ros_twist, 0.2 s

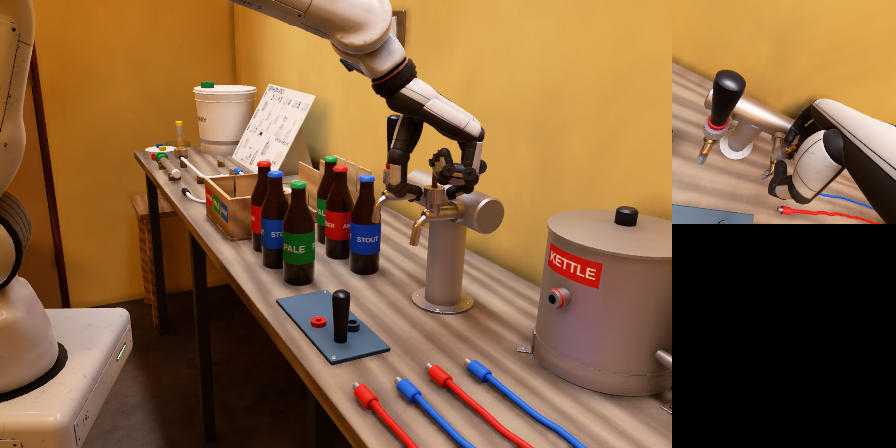R 661 175 213, 0 -1 -100, 99 16 -1, 21, tips 24 37 154, 24 97 157, 9 62 105, -14 57 94, -30 56 84. Base. Camera 449 -704 467, 7 95 -31, 100 -6 1

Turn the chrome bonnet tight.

twist: {linear: {x: 0.006, y: 0.004, z: -0.001}, angular: {x: 0.00, y: 0.00, z: 0.90}}
gripper: {position: 0.021}
thumb: {thumb_x: 0.000, thumb_y: 0.000, thumb_z: 0.000}
index: {index_x: 0.000, index_y: 0.000, index_z: 0.000}
middle: {middle_x: 0.000, middle_y: 0.000, middle_z: 0.000}
ring: {ring_x: 0.000, ring_y: 0.000, ring_z: 0.000}
little: {little_x: 0.000, little_y: 0.000, little_z: 0.000}
cmd_vel: {linear: {x: 0.000, y: 0.000}, angular: {z: 0.00}}
